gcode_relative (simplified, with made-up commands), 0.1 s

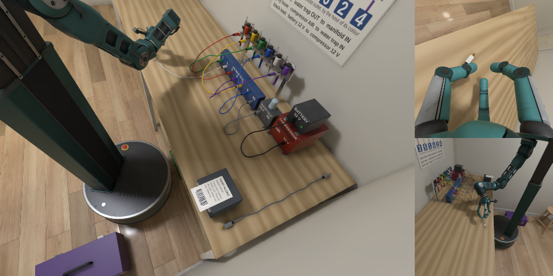R 109 540 836, -44 65 -62, 51 75 42, 30, tips 0 -24 152, 20 12 152, -20 12 152. Base. Camera 441 -419 1432, 3 55 -84, 99 9 9

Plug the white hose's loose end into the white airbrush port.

G91 G1 X-1.8 Y-4.6 Z-6.6 A-0.9 B0.2 C1.0 S30.5
